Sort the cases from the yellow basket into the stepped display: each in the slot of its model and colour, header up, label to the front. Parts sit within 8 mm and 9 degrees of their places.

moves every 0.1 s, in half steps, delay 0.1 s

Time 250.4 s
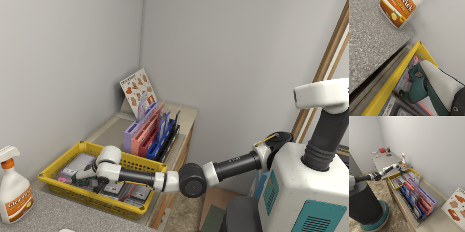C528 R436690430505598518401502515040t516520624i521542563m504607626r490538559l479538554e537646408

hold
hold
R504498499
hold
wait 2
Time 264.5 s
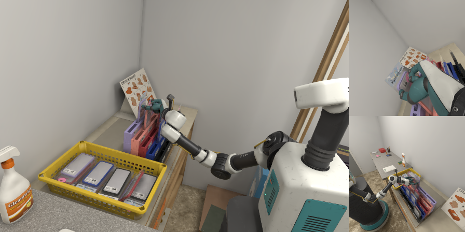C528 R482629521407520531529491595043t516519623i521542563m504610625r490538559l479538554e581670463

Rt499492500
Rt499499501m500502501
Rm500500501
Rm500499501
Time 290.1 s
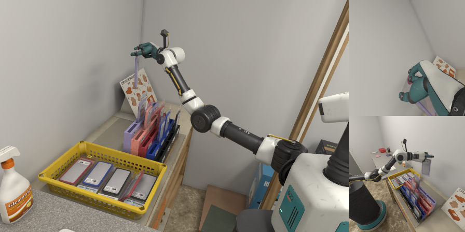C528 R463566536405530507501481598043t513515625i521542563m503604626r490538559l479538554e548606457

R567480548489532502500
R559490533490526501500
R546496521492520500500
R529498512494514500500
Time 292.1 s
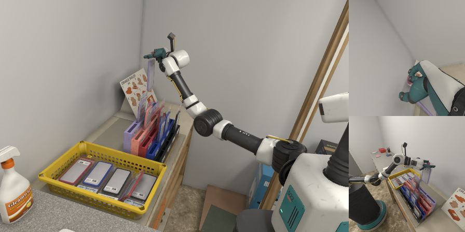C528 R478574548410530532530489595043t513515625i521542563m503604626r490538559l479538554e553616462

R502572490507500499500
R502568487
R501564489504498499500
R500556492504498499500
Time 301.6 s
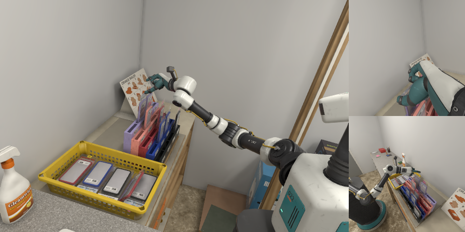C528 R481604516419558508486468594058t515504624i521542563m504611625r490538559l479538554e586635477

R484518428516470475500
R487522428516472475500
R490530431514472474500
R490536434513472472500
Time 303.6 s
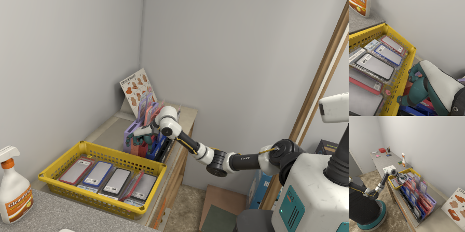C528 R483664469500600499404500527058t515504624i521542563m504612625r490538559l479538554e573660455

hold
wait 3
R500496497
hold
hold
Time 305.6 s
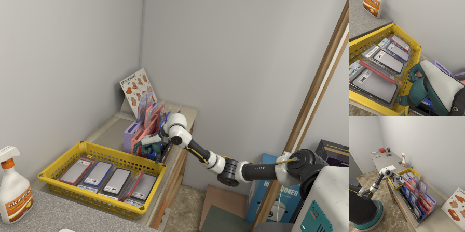C528 R493666458500600499404501527058t515504624i521542563m504612625r490538559l479538554e583660441

hold
hold
hold
hold
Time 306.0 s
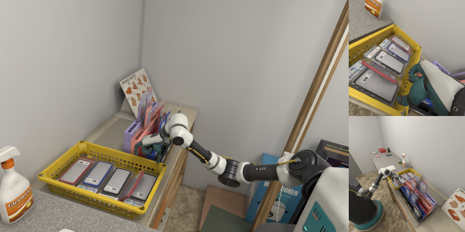C528 R494664456500600500404500527058t515504624i521542563m504612625r490538559l479538554e583661441

Rt500501500m500498500
Rt501495501m500492501
hold
Rt501494501m500493501
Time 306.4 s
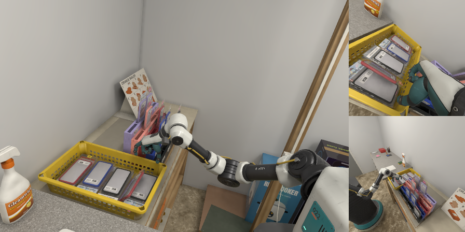C528 R494665457500600500404500527057t515504624i521542563m504609625r490538559l479538554e583661441

Rt500493500m500495500
hold
hold
hold
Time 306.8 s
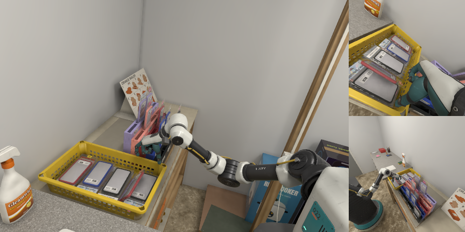C528 R494665457500600500404500527062t515494625i521542563m504601626r490538559l479538554e583661441

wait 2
Rt498501499i500499502m500490500
Rt497511501i501499503
Rt498513501i502500504m500491500
Rt500516501i501500505m500493501
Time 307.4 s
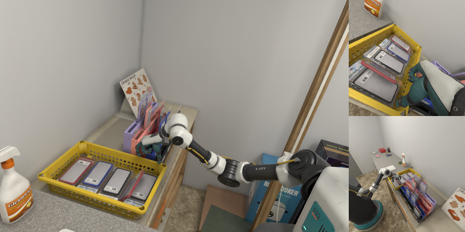C528 R494665457500600500404500527052t513499625i521541565m504592626r490538559l479538554e583661441

Rt501514500i500500505m500493501
Rt501512499i500501505m500493501
Rt501510499i500501505m500493500
Ri500501505m500493500
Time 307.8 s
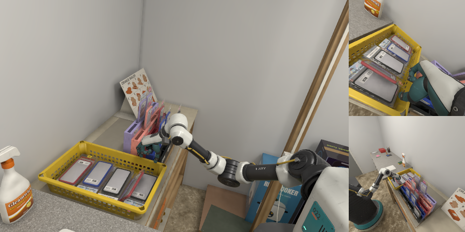C528 R494665457500600500404500527032t514516625i522542571m504584627r490538559l479538554e583661441

Ri500501505m500493500
Ri500502505m500493500
Ri500502505m500493500
Ri500501504m500493499
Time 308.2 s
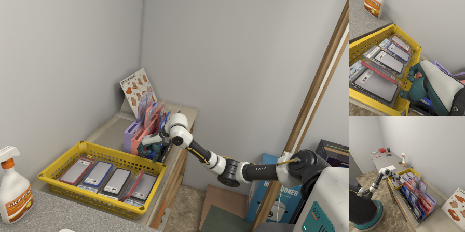C528 R494665457500600500404500527024t515520625i522544578m504575627r490538559l479538554e583661441

Ri500500503m500493499
R501498489501500504500i500500502
R497502476502500509500i500500502m500496499
R495506461505500517500i500500502m500497500
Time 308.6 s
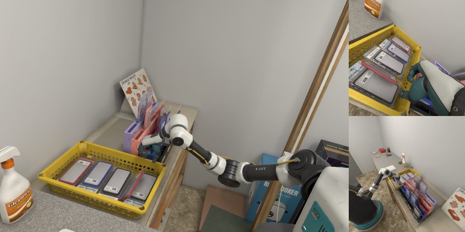C528 R494665456498600500404498527020t515521625i522544582m504567626r490538559l479538554e584661441

R493510453507500523500i500500502
R492514449507500526500i500500502
R493518450508500527500
R495520456508500527500i500500502
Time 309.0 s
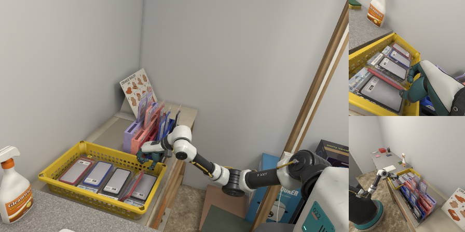C528 R491668447483598505405482527019t515521625i522544584m504565626r490538559l479538554e588668435

R496520463508498527500
R499522469507498529500
R499524474507500529500i500499502
R501526480506500524500
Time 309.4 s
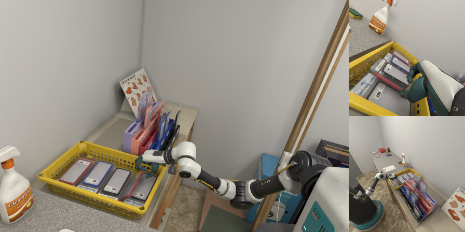C528 R490672440464593510411463524019t515521625i522544586m504565626r490538559l479538554e596677427

R501524486506500516500
R502518493502500509500i499500502
R500510497
Ri500500502
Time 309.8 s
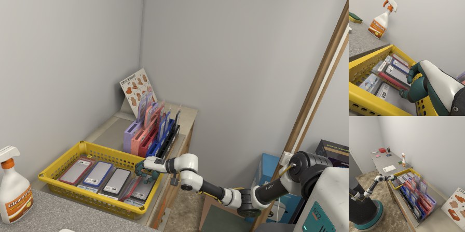C528 R489677438455588512415453523018t515521625i521543588m504565626r490538559l479538554e603682422

R500498497i500500502
hold
Ri500500502
Ri500500502
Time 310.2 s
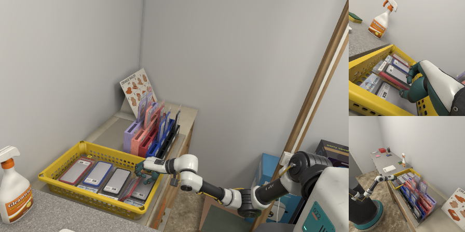C528 R489678438455588512415453523018t515521625i521543591m504565626r490538559l479538554e603682422

Ri499497500
Ri500497500
Ri500503504
Ri500503504
Ri500503504
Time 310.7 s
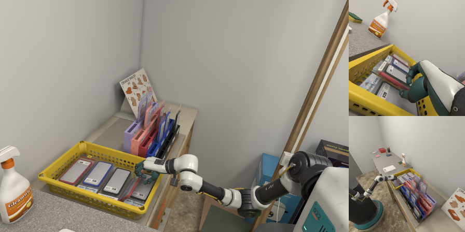C528 R489678438455588512415453524018t515521625i521543594m504565626r490538559l479538554e603682422

Ri500503504
Ri500503504
Ri500504504
Ri500504504
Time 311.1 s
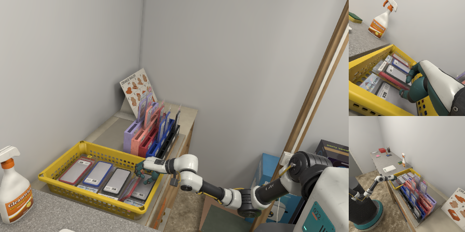C528 R489678438455588512415453523020t515521625i521546599m504565626r490538559l479538554e603682422

Ri500504504
Ri500504503
Ri500504503
Ri500504503
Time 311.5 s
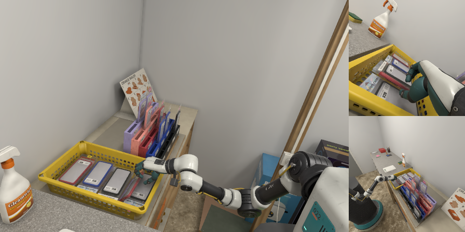C528 R489678438455588512415453523022t515521625i521551603m504565626r490538559l479538554e603682422

Ri500504503
Ri500497501
Ri500497501
hold
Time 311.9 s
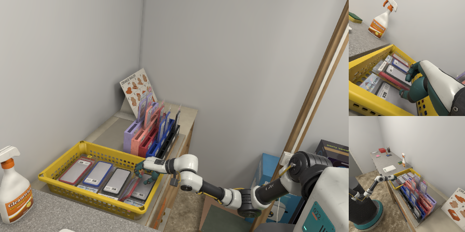C528 R489678438455588512415453523023t515521625i521553606m504565626r490538559l479538554e603682422

Ri500497501
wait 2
Ri500500501
hold
Ri500500502
hold
Ri500501502
Ri500501502
hold
Ri500497500
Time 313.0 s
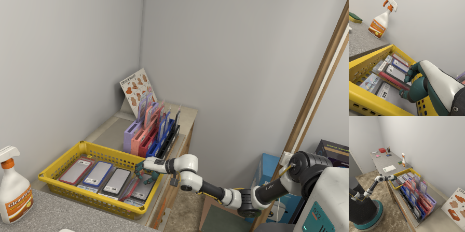C528 R489678438455588512415453523022t515521625i521550611m504565626r490538559l479538554e603682422

Ri500505503
hold
Ri500505503
Ri499505503
Ri499505503
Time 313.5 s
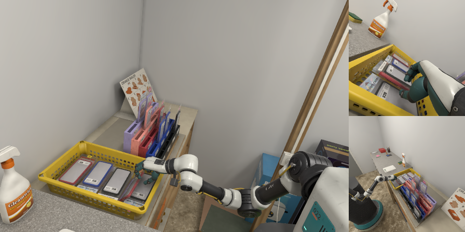C528 R489678438455588512415453523024t515521625i521555614m504565626r490538559l479538554e603682422

Ri499505503
Ri500506503
Ri500506502
Ri500506502
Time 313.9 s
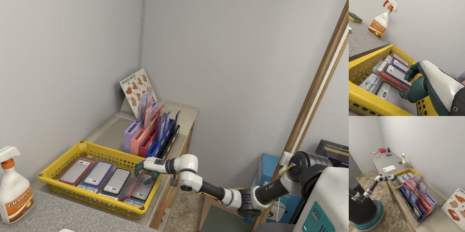C528 R489678438455588512415453523028t515521625i520562618m504565626r490538559l479538554e603682422

Ri500506502
Ri500506502
Ri500506502
Ri500506502
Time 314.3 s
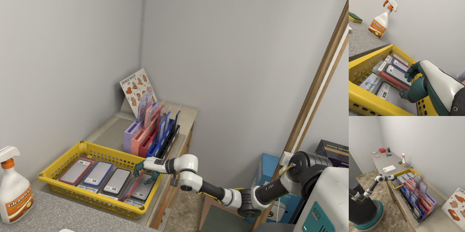C528 R489678438455588512415453523032t515521625i520569621m504565626r490538559l479538554e603682422

R494504500503500503500i500506501
R481516503504500507500i500506501
R473526506504500510500i500506501
R473528506502500509500
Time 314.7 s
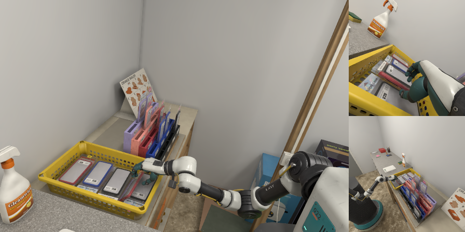C528 R486680439452587514416450523035t515521625i520577622m504565626r490538559l479538554e603682421

R481522503503500506500i500503501
R490512501i500502501
Ri500502501
R501496499i500502501
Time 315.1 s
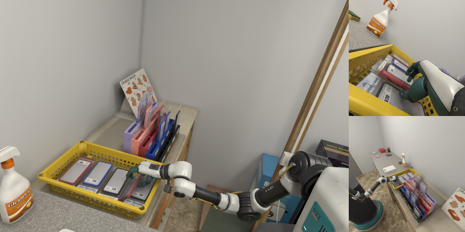C528 R483684440449585515418447522037t515521625i520581624m504565626r490538559l479538554e602683418

Ri500503501
hold
Ri500503501
Rt500509500i501496501m500497501
Rt499507500i502497501
Rt499507500i502497501
Rt500508500i502497501m500496500
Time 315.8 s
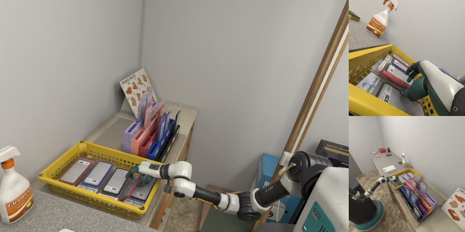C528 R483684440449585515418447522031t514526625i521582626m504563626r490538559l479538554e602683418

Rt501508500m500496500
Rt501508499i501497501m500496499
Rt501507499i500497501m500496499
Rt501510498m500495498
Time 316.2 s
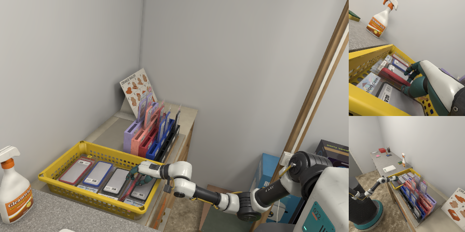C528 R483684440449585515418447522020t515534625i523579627m504559627r490538559l479538554e602683418

Rt501512497i500497501m500494498
Rt501512497i500497500m501494497
Rt501512496i500497500
Rt500511497i500497500
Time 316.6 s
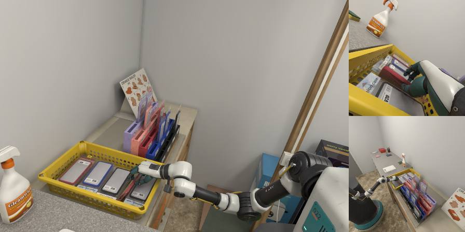C528 R483684440449585515418447522015t515538625i523576628m503560627r490538559l479538554e602683418

Rt499509497i500497500m501494497
hold
hold
hold
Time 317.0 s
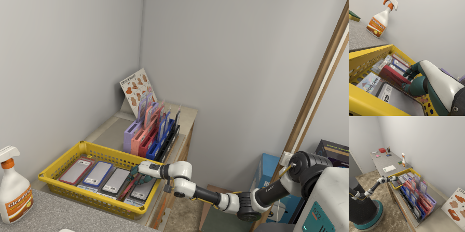C528 R483684440449585515418447522012t516539624i523572628m505561627r490538559l479538554e602683418

R501498499
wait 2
R507488496
R512478495
R516468494
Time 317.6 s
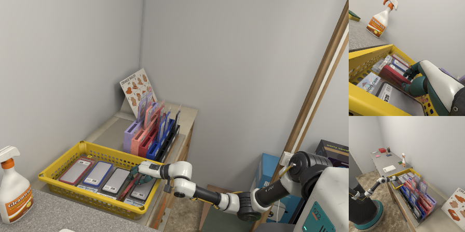C528 R483684440449585515418447522012t516540624i523572628m505562627r490538559l479538554e602683418

R519462494
R520454493
R517452492
R495462497501500504500
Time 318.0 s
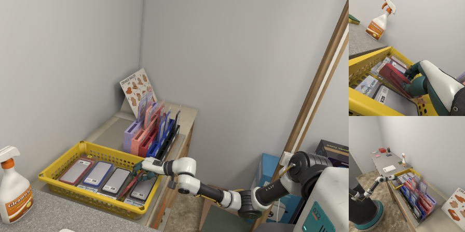C528 R486677439449585515418447522012t516540624i523572628m505562627r490538559l479538554e603682421

R469476504501500510500
R447492510504500513500
R440500514504500513500
R438506512502500514500
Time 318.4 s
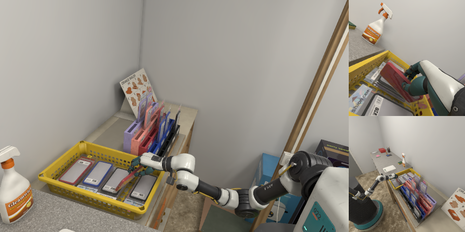C528 R481672440445582515421443521011t517541624i523572628m505561627r490538559l479538554e599681420

R441508512503500516500
R451510509504500513500
R463508506504500510500
R479502503
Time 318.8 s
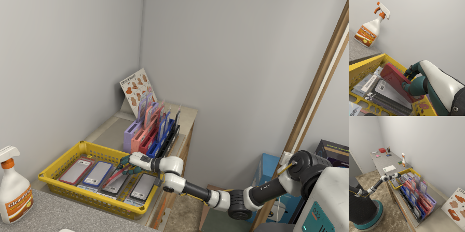C528 R469675443438576517426435520011t517541624i523572628m505561627r490538559l479538554e591680416

R492498500
R499496499500500503500
hold
hold
